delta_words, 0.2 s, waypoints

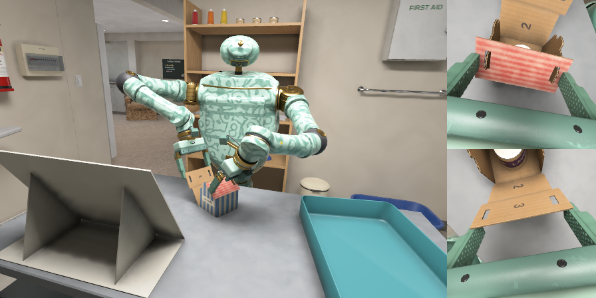R -88 348 835, 30 89 -34, -74 -1 -67, 104. L 16 341 721, -39 82 43, 73 -1 68, 104. Base. Camera 441, 1 29 96, 100 -3 0

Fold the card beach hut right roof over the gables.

R right 39 up 20 near 43 tipnear 5 tipright 5 L down 3 tipaway 0 B500500500
